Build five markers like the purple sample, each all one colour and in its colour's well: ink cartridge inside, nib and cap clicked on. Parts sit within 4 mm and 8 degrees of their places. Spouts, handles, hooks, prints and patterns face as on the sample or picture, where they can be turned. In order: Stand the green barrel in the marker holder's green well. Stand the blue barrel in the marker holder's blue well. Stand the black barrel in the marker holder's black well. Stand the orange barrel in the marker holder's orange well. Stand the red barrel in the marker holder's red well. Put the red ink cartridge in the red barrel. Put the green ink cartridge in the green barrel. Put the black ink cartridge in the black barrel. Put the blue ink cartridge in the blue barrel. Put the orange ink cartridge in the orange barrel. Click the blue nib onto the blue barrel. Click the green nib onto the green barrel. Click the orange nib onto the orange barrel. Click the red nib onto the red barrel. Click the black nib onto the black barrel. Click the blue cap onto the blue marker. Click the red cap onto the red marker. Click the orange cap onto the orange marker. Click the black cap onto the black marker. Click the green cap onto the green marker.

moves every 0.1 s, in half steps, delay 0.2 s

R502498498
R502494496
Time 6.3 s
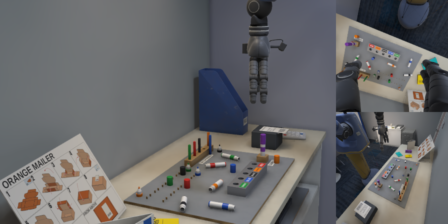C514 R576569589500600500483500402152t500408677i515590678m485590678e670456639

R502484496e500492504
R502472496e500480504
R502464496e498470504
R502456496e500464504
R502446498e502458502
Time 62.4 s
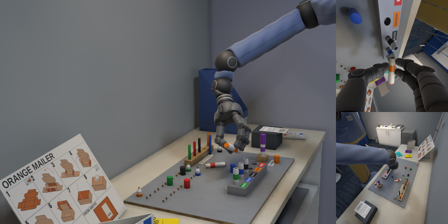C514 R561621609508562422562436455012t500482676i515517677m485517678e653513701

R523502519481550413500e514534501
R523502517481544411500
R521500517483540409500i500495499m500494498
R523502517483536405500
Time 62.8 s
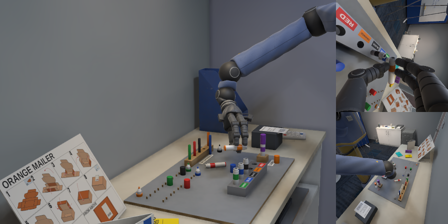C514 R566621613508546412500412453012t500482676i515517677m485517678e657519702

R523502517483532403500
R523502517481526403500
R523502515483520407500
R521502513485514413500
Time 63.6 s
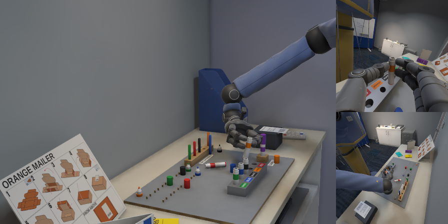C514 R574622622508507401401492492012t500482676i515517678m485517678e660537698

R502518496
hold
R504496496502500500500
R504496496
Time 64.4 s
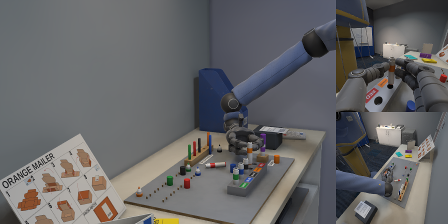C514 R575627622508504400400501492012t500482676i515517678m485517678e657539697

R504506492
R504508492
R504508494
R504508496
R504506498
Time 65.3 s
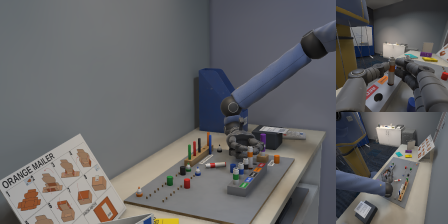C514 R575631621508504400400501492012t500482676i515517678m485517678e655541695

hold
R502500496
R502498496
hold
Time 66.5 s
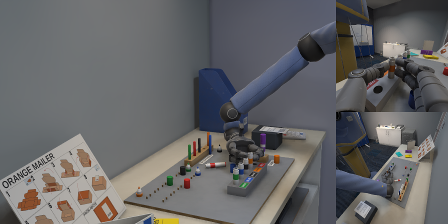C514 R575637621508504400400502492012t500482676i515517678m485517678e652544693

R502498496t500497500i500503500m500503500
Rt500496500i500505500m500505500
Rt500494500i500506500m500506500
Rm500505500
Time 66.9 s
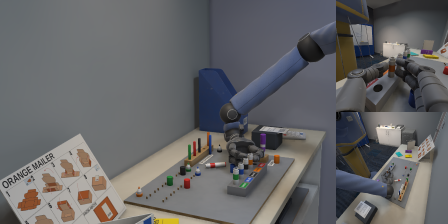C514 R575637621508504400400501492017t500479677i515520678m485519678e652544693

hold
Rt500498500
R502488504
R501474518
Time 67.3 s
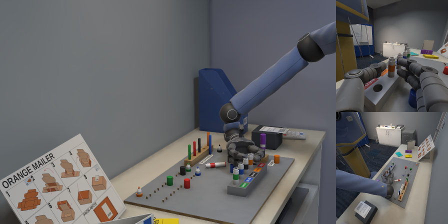C514 R575637621508504400400501492028t500474677i515525678m485525678e652544693

R499462528502498506500
R494456530505498516500
R491464522508496534500
R489480511513492557500
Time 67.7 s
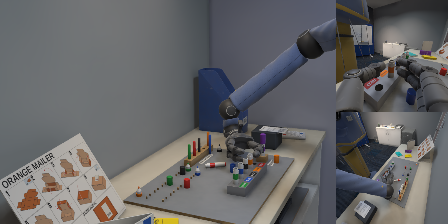C514 R575633625508505400400500492029t500473677i515525678m485525678e651539695

R484488505516486577500
R480492503519482589500
R478492503521476591500
R480492505521472589500
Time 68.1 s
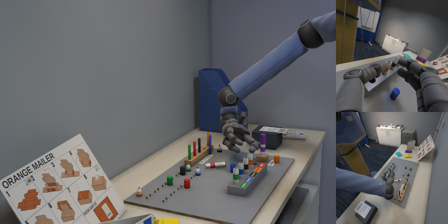C514 R572629630509518402409461484029t500473677i515525678m485525678e653529698

R480492505521466587500e480438503
R482494505521460587500e476438501
R480492505521456587500e478438501
R480494505522450585500
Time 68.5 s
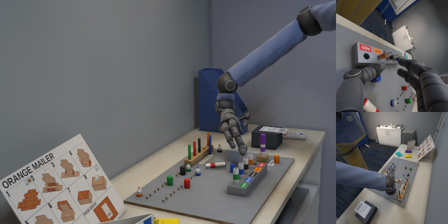C514 R567629632510543410467416456029t500473677i515525678m485525678e650512700

R478492505524442583500
R478492505524436581500
R478494505522432577500
R478494503522428571500e459444484
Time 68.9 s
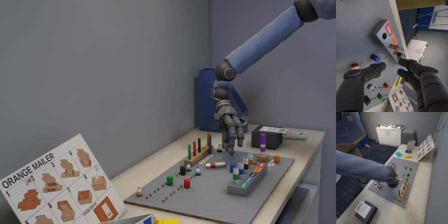C514 R562628634509564423541427445029t500473677i515525678m485525678e646499700

R478494503525424567500e453436478
R478492503525420563500
R480494503525416557500
R480494503523416551500
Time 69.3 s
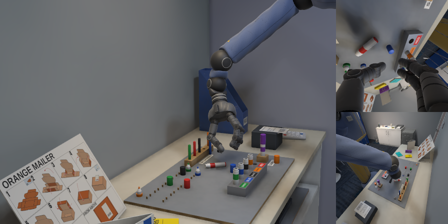C514 R556629636508580441593473476029t500473677i515525678m485525678e638486696

R482494503524416545500
R482496503524416539500e461478476
R480496503524414533500e473512487
R482496503525412527500e476524491
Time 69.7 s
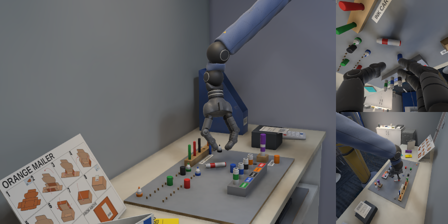C514 R552628638507591459596505529029t500473677i515525678m485525678e631477691

R482496503525408523500e478534493
R480496501525406519500e476548493
R480498501525404515500e474556491
R482506503524416509500e469536484
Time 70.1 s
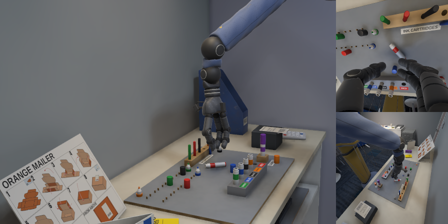C514 R547628640506599484545511588029t500473677i515525678m485525678e625483689

R488518501520432503500
R492526500514454501500
R494530498508476500500
R500524498504490500500
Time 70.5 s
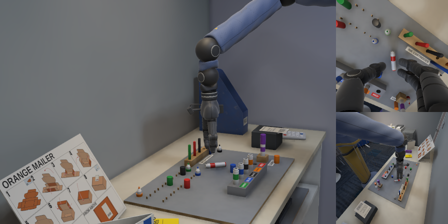C514 R543630642505600501493499600029t500473677i515525678m485525678e620487686

hold
hold
hold
R502500496
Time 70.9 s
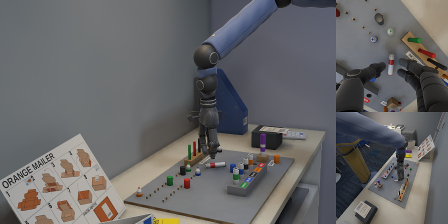C514 R543635642505600506481495598029t500473677i515525678m485525678e616488684

R502512496
R504526498500502500500e500532502
R504536498
R504540500500502502500i500499500e502548502
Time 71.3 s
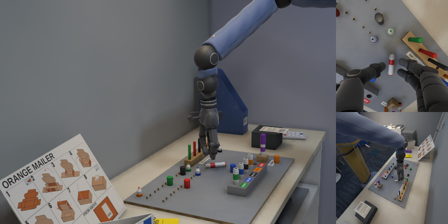C514 R543637642505600506481495598029t500473677i515525678m485525678e616489684

R502532498t500503499i500497499m500497499e500538502
R504524498t500503500i500497500m500497500e494524498
R502512498t500502500m500498500e494516498
R502504496t500504499i500497499m500497499
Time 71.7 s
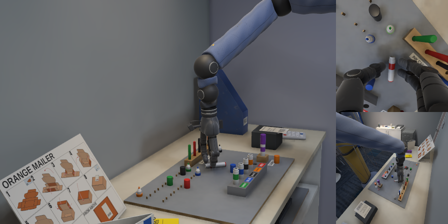C514 R543646642504600505483496598027t500474676i515524678m485524678e615498684

R502500498t500501500i500499500m500499500
Rt500503499i500497499m500497499
Rt500505499i500496499m500496499
Rt500507498i500495499m500495499
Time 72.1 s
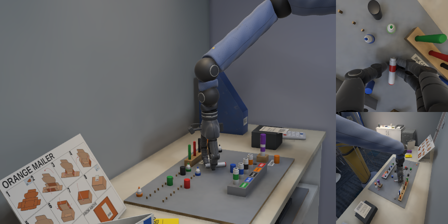C514 R543647642504600505482496598022t500477676i515521678m485522677e616498684

Ri500496499
Rt500504499i500497499m500497499
Rt500504499i500497499
Rm500497499
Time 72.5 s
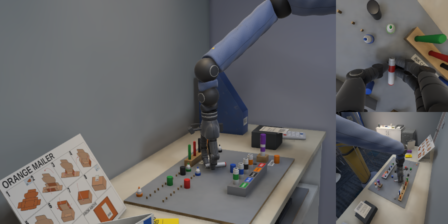C514 R543647642504600505483496598014t500481675i515518677m485518677e616499684

hold
hold
R502482498502502500500
R504462496500508502500
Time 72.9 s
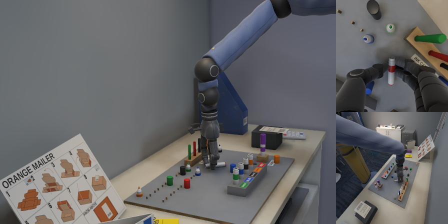C514 R543647642504600505483495598013t500482675i515517677m485518676e616499684

R506436494498524506500i500497499
R514416497497542512500
R520406495493566518500
R524410493487584521500e597488553
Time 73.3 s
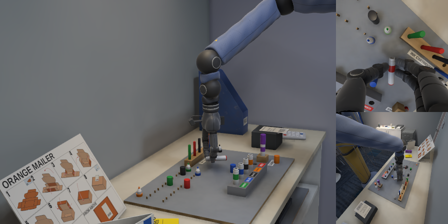C514 R544635642500600504501496600013t500482675i515517677m485518676e624494689

R526424493483592523500e600496549
R524440493479594523500e598506543
R526464493473596521500e598518539
R528486493467598518500e604528535
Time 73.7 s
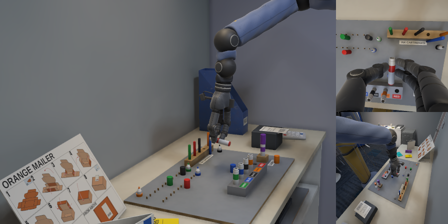C514 R549619640483599499562512577013t500482675i515517677m485518676e645492699

R526496493463598518500
R528500493459596518500
R528498491453594516500
R528498491449592515500
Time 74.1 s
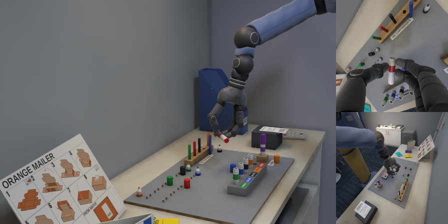C514 R554617639466594492593535510013t500482675i515517677m485518676e666498705

R528500493445588513500
R528500493441586511500
R528500493435584509500
R526500493433582509500
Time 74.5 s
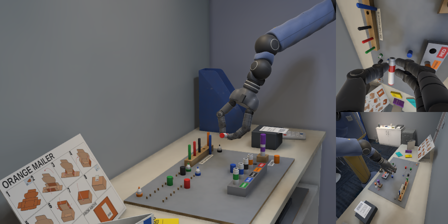C514 R559617638451586487575534444013t500482675i515517677m485518676e682502708

R526500493430578506500
R526500493426574506500
R528500493422572504500
R528502493418568502500
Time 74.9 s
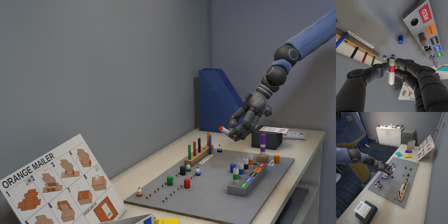C514 R565617636435573480518489402013t500482675i515517677m485518676e703504708

R526502493416564502500
R526502493414560502500
R528502493410556499500
R528504493408552497500
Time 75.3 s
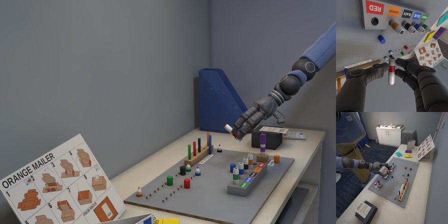C514 R569617635424560476477440424013t500482675i515517677m485518676e710504708

R526502491406546497500
R526502491404542495500
R526504491402538495500
R526504491400534495500e466528502
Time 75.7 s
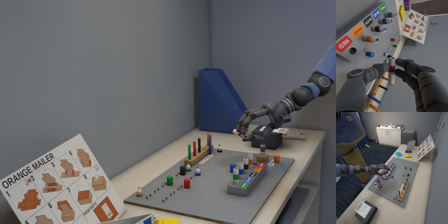C514 R574617634414543471458410493013t500482675i515517677m485518676e712505707

R526504491400528493500e460526502
R524500491392526492500
R526504491396520491500
R525506489404514491500
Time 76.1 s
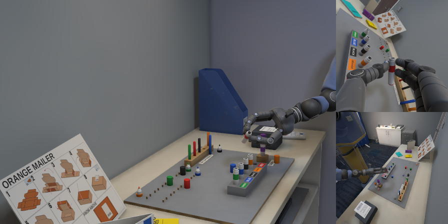C514 R580617633408521468462442572013t500482675i515517677m485518676e705512707

R520516491420508494500
R516534493440504497500e440560491
R510542495464502498500e450556489
R502538494484502499500e475550489
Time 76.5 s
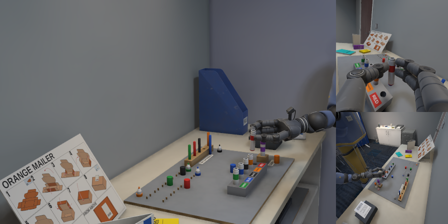C514 R584620632406507466466491594013t500482675i515517677m485518676e699519707

R502522496e492532492
hold
R502498496500500500500
hold
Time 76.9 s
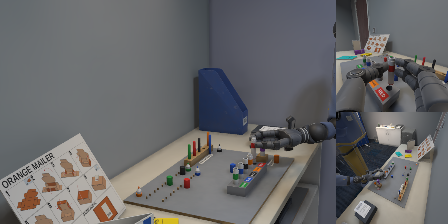C514 R584627631406504467467502594013t500482675i515517677m485518676e692528705

hold
R502502496
R502508492502500498500
R502510492e506510498
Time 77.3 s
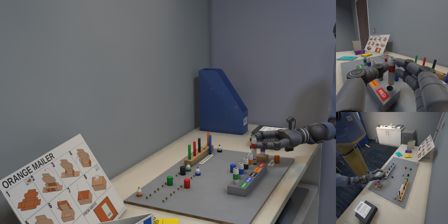C514 R584627631406504467467503594013t500482675i515517677m485518676e692528705

R502510494e510510499
R502510496
R502506496
R500508498
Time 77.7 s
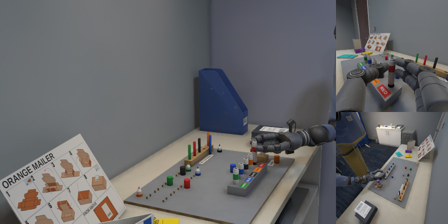C514 R585630630406505467467502594013t500482675i515517677m485518676e693530705

R500508498
R502508496
R502506496
R502504498
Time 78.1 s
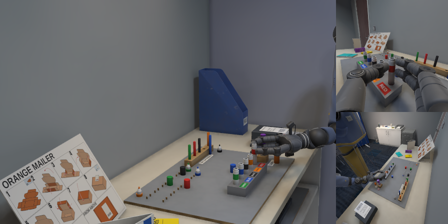C514 R585632630406505467467502594013t500482675i515517677m485518676e691533704

hold
hold
R502506498
R502514498e502516496
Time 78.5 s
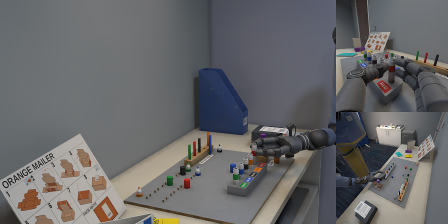C514 R585633630406505467467502594013t500482675i515517677m485518677e691533704

R500516498e504516496
R500514496i500498500m500498500e504514496
R502508496t500501500i500499500m500499500
R502504498t500499500i500501500m500501500
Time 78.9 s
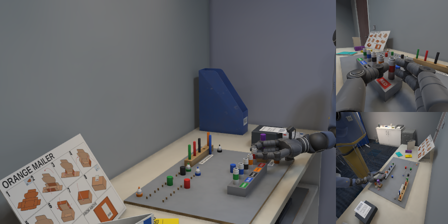C514 R585637630406505467467502594013t500482675i515517677m485518677e691537703

Rt500498500i500502500m500502500
Rt500496500i500504500m500504500
hold
Rt500497500i500504500m500503500
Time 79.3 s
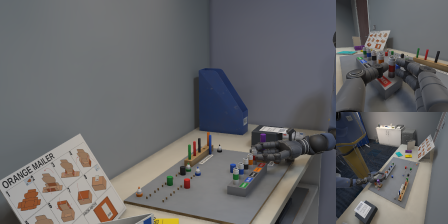C514 R585638630406505467467502594017t500480675i515520677m485520677e691537703

Rt500497501m500503501
R502496496t500497501i500503501m500503501
Rt500497501
Ri500502501
R502496498m500501500
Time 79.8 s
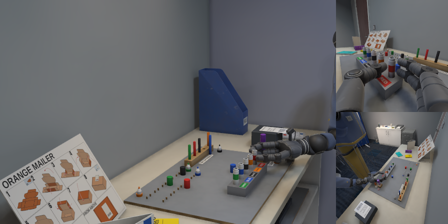C514 R585638630406505467467502594025t500476676i515523677m485523678e691537703

R512486503
R526470507
R534444510
R532422508t500501500i500497500m500498500
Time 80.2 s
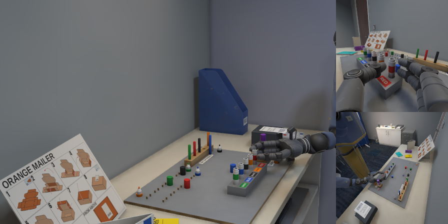C514 R586636631406505467467502594028t500474676i515525678m485525678e692536703

R516416505508498500500t500504500i500495500m500496500
R496422504520496499500i500495500m500496500
R478446509542494498500t500504500m500496500
R465468512562490499500t500501500i500498500m500498500
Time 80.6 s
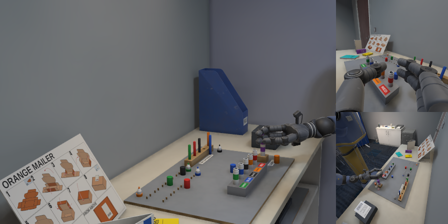C514 R590619633406508467466496594022t500477676i515521678m485522678e706519706

R455484516580482498500
R449492519594476497500t500501500i500498500m500499500
R447492519598470497500i500500499
R447492519596462497500i500499500m500499500
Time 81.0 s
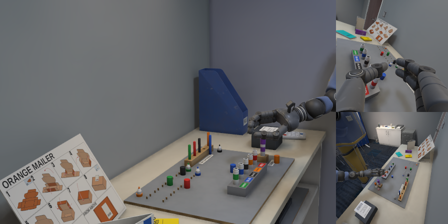C514 R581615637410529466456447572018t500478676i515519678m485520678e714506707

R447490519594456495500i500501500
R447492521592450493500
R445492519589444493500
R443494519585438490500
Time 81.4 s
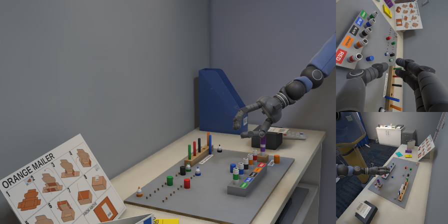C514 R570615641420552469442419514017t500479676i515519678m485519678e716502707

R445494519581434488500
R445494517575430488500e404518503
R443494517569424486500e390518500
R435492521575408484500e358514495
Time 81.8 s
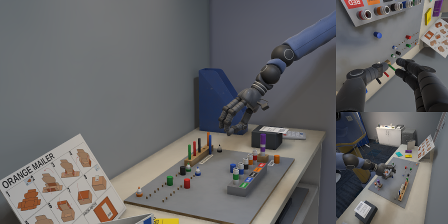C514 R558615647439576475451440437017t500479676i515520678m485519678e702506708

R431492518569404482500e341508486
R437496515557408479500
R443498515549410479500
R443496515541408476500
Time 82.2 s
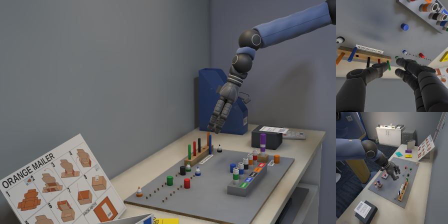C514 R545615652465592483507484402017t500479676i515520678m485519678e672508706

R443498513535406474500e340480450
R445500513529408473500e341476440
R451510509521422475500e361466437
R464526504513438479500e377450438
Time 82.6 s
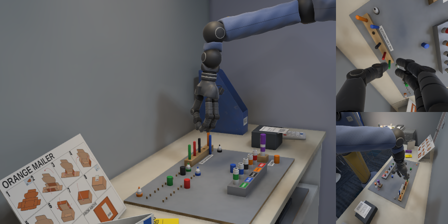C514 R533615657491599492569500428017t500479676i515520678m485519678e640504697

R480534505509460486500e416468454
R490530503504480492500e450496469
R502522500e473510487
R502506498502498500500
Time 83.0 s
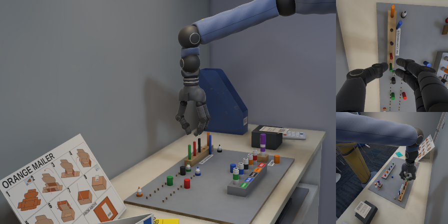C514 R527621659505600497589494454017t500479676i515520678m485519678e622497688

hold
hold
R500496496
hold
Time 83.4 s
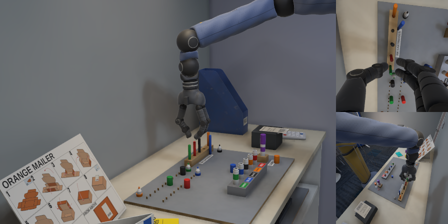C514 R527623659505600498589495455017t500479676i515520678m485519678e621497687

R502500498
R504510498
R504520500
R502524500
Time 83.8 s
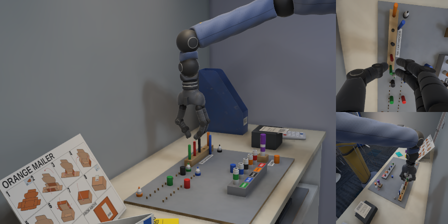C514 R527624659505600498589494455017t500479676i515520678m485519678e621498687

R500524498i500499500
R500520498t500503499i500497499m500498499
R502514498t500504500i500495500m500496500
hold
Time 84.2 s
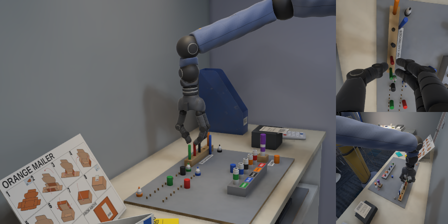C514 R527630659505600498589494455016t500480676i515519678m485519678e620501687

R502500498t500503501i500496501m500497501
Rt500503500i500495500m500496500
Rt500504500i500495500m500496500
Rt500504500i500494500m500495500
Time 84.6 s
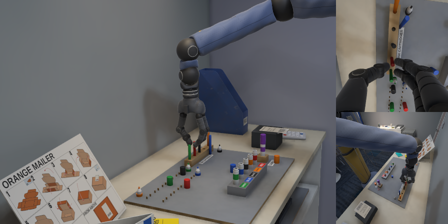C514 R527631660505600498589494455007t500484676i515514678m485515678e620502687

Rt500499500i500499499m500495500
Ri500500499m500495500
Rt500502500i500497499m500500499
Rt500506498i500495499m500499499
